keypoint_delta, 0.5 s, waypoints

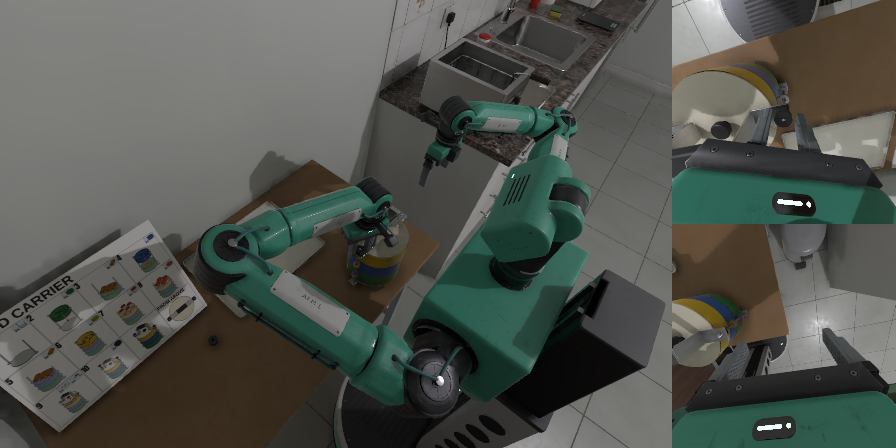R 360 783 846, 0 100 -1, 68 1 73, 110. L 135 853 604, 0 100 1, -91 0 -42, 34. Base. Camera 1034, 6 78 63, 100 -8 0

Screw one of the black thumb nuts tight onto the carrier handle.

R500500500 L501500500548500468450500531 B500500500
